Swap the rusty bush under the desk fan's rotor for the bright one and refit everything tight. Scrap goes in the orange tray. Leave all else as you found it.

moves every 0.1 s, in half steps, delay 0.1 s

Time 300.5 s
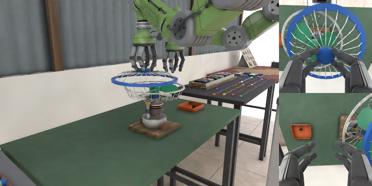C513 R547532527497600500432498426050t518467646i518533646m482533646r482467647e602495478 L509524477500600500433500426031t519523645i518476646m482478645r482523646e540489412

R535496550 L542504529
L515510509
L500510498
L498508494
hold
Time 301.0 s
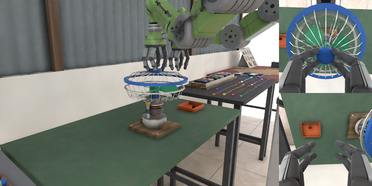C513 R554531539498600500432499426050t518467646i518533646m482533646r482467647e602494482 L519526484500600500433500426031t519523645i518476646m482478645r482523646e541491415

hold
hold
hold
L500498498
L498498496
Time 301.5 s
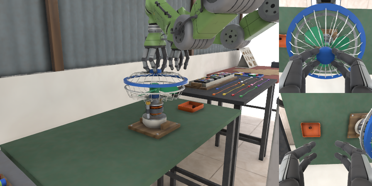C513 R554531539498600501432499426050t518467646i518533646m482533646r482467647e602494482 L519526484500600501433501426031t519523645i518476646m482478645r482523646e541492415

R498498496
hold
hold
R500498498
hold
L500504498
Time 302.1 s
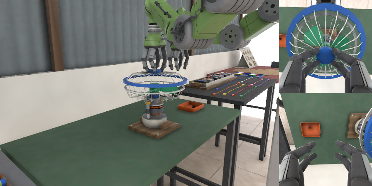C513 R554531538498600501432499426050t518467646i518533646m482533646r482467647e601494482 L518526483500600501433501426031t519523645i518476646m482478645r482523646e541492415

L498516500
L496522500502500500500
L496520500
L498518500
L500516498
